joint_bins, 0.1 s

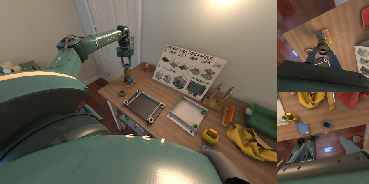R joints 1 108 13 124 113 -91 37, 320 -359 297, 0 0 -100, 0 -100 0, 110. L joints 87 59 -85 60 -93 91 53, 527 501 184, 0 0 -100, 79 -61 0, 39. Torso joints 467. Base. Head 38 47. Camera 92 49 544, 54 42 -73, 62 -79 0

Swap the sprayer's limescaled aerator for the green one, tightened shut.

128 128 128 128 128 128 128 255 126 128 128 128 128 125 119 0 128 128 128 128 128 128
